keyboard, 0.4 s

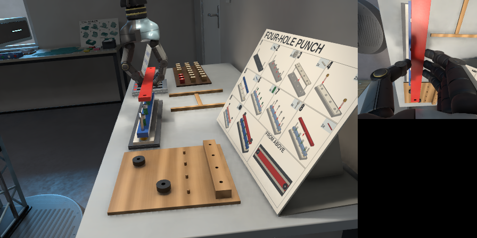R -113 217 825, 5 100 0, 100 -5 4, 26, tips 0 -26 175, 30 23 178, 0 24 178, -30 23 178. Base. Camera 360, -3 40 91, 100 8 0

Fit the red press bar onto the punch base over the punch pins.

> a12 f15 s20 x15
